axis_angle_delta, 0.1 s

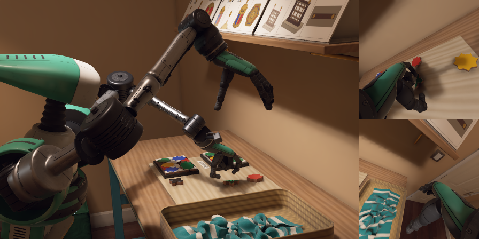R 585 -76 388, 0 0 -100, 100 0 0, 96, tips 15 -12 123, 21 106 124, 4 106 125, -13 107 122, -28 104 102. L 540 356 51, 2 -2 -100, -80 -60 0, 32, tips 15 -15 108, 16 -79 109, 7 -43 74, -10 -40 66, -21 -39 59. Base. Camera 533 -1268 636, -8 97 -23, 100 7 -6

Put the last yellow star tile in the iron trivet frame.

right position: 0.0 0.0 0.0; rotation: 0.67 0.72 0.16 0.1
left position: 3.3 -4.3 0.1; rotation: 0.44 -0.03 -0.90 1.1; gripper: 3.2; thumb: 0.1 0.0 0.0; index: 0.0 0.0 0.0; middle: 0.0 0.0 0.0; ring: 0.0 0.0 0.0; little: 0.0 0.0 0.0
base: 0.0 0.0 0.0
